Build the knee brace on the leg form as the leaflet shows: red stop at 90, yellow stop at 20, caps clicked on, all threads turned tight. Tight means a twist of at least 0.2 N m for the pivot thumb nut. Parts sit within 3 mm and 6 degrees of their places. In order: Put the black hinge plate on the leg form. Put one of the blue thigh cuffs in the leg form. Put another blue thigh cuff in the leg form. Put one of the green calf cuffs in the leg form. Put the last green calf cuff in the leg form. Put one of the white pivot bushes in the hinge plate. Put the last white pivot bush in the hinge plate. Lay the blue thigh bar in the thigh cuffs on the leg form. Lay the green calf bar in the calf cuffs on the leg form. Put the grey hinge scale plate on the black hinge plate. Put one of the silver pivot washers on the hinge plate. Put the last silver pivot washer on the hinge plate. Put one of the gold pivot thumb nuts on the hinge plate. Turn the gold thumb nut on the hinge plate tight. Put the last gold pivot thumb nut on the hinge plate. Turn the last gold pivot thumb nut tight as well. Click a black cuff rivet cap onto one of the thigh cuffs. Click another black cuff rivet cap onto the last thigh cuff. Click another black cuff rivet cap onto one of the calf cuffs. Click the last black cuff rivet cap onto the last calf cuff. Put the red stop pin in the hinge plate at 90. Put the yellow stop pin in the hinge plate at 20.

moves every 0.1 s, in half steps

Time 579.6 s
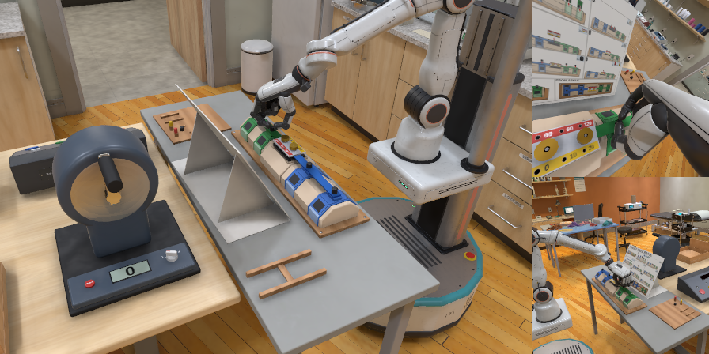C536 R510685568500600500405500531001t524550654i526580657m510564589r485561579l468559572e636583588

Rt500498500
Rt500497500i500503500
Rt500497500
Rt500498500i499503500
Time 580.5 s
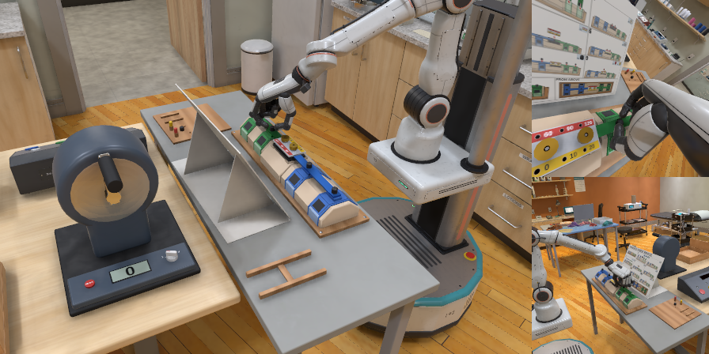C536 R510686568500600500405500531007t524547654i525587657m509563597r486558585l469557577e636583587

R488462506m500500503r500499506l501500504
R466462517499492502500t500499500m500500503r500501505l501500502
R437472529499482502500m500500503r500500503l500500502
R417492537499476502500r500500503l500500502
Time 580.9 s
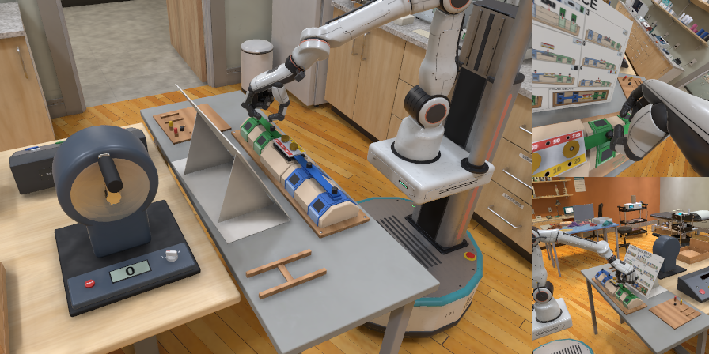C536 R503679571499600500403499525009t524546655i525588657m509563602r486557592l469556582e633583587

R408506542499470504500m500500503l500500502
R406514546498468506500
R409514545500470507500m500499502l501499501
R411514542500472507500
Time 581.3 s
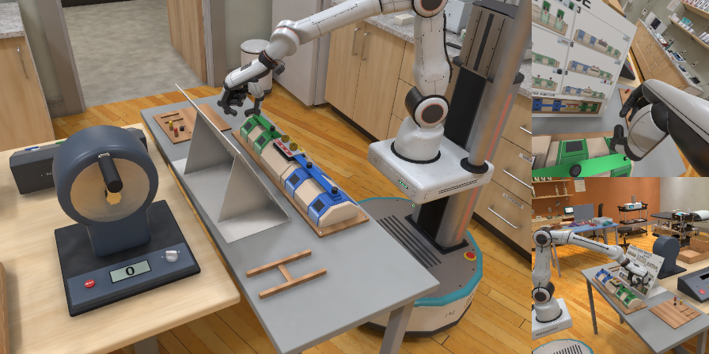C536 R483681580499600499400499501009t524545655i525589657m509562605r486557594l469556584e615585587

R411516542498472506500
R410518544497470508500
R404518544497470508500
R407516544499470509500
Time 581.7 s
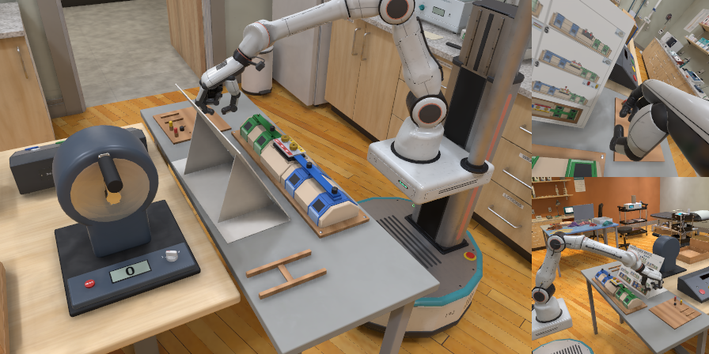C536 R462685589497600497402496479008t524545655i525588657m509561606r486557594l470555584e595593592

R414514541500472507500
R422514537498474506500
R429514530498476506500
R437516529498480506500
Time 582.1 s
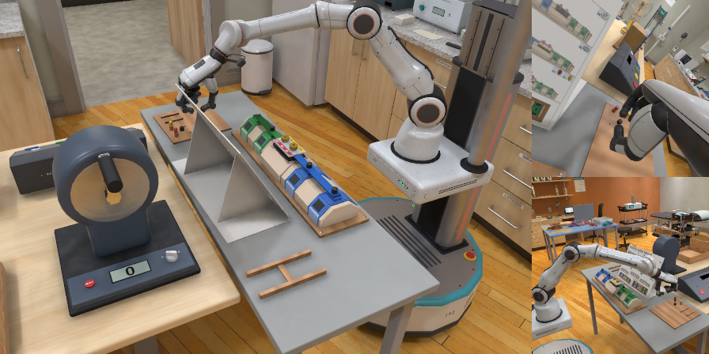C536 R445688597495600496409494459008t524545655i525588657m509561606r486557594l470555584e576608599

R445516525498482506500
R455518522497484505500
R461520516498488503500
R475520511500494503500
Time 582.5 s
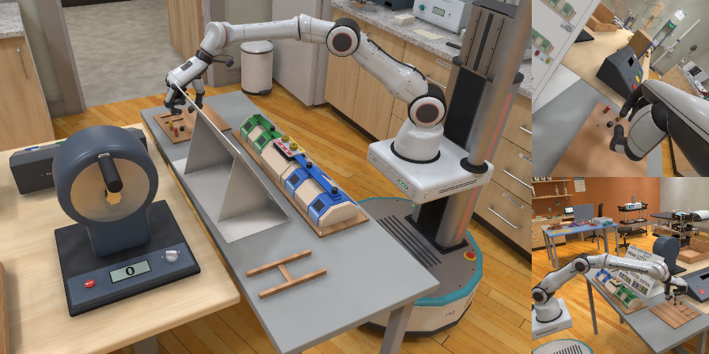C536 R434692601493600494415492448008t524545655i525588657m509561606r486557594l470555584e564624604

R487520505500498503500
R493516503
R499512502
R503504500
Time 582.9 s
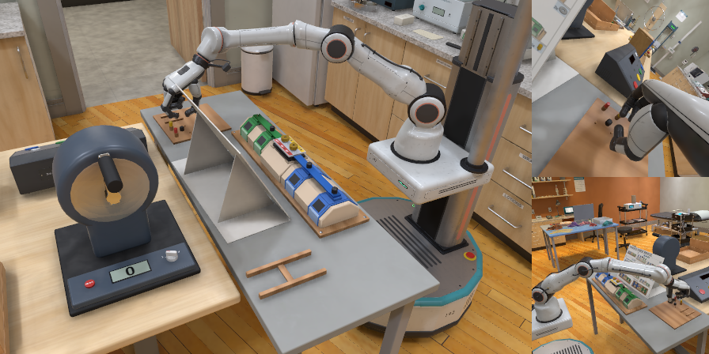C536 R431696602493600495416491447008t524545655i525588657m509561606r486557594l470555584e562627605

hold
hold
hold
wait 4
R504496498
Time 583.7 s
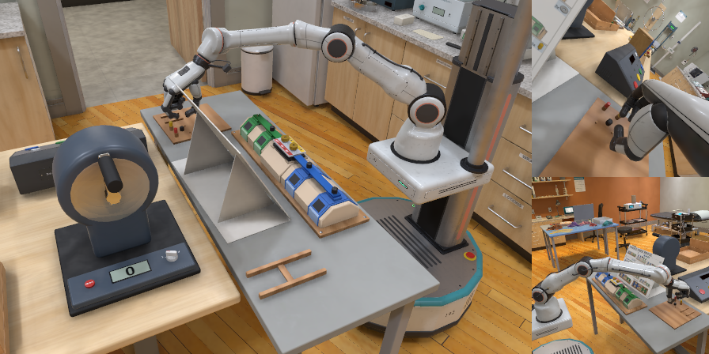C536 R432696602492600495416491447008t524545655i525588657m509561606r486557594l470555584e562627605

hold
hold
hold
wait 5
R500508490
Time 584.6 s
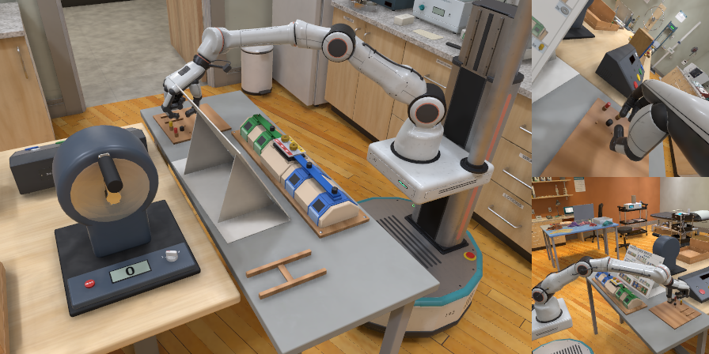C536 R432696602492600495416491447008t524545655i525588657m509561606r486557594l470555584e563627605

R498518482498500499500
R498526479
R499524487
R501520491
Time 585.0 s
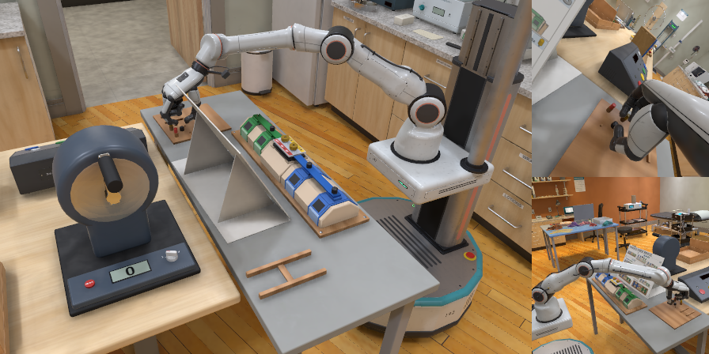C536 R431701599493600494416491447008t524545655i525588657m509561606r486557594l470555584e561628604

R502516497
R502512497
R501508498
hold
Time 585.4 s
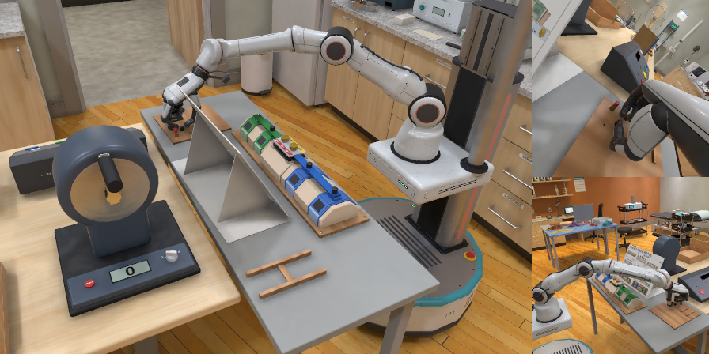C536 R431705598493600494416491447008t524545655i525588657m509561606r486557594l470555584e561629604

R503498500
Rt500503500i500497500
Rt500505500i500495500
Ri500495500
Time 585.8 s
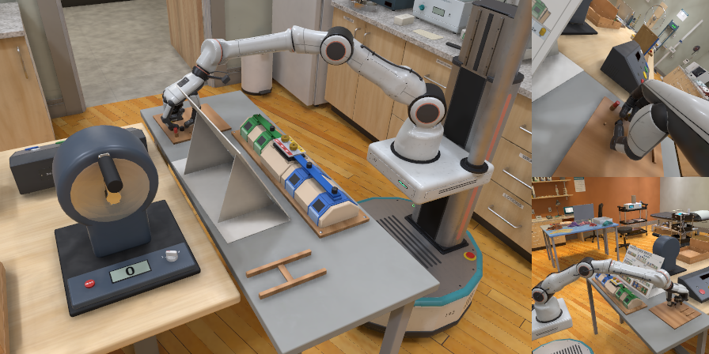C536 R431705598493600494416491447004t524548655i525586657m509561606r486557594l470555584e561628604

Rt500503500i501495500
Rt500502500i501495500
Rt500503500i501495500
Rt500499500i500499500
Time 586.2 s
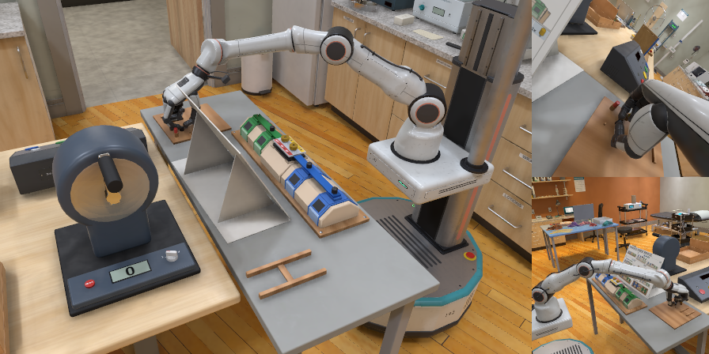C536 R431705598493600494416491447000t524551655i526581658m509561606r486557594l470555584e561628604

Rt500501499i500497498m500501499r500500499l500500499
Rt500503498i500496497m500500496r500501496l500501497
Rt501504498i501496498m500500495r500500496l501501496
Rt501505498i501495498m500500495r500500496l501501496
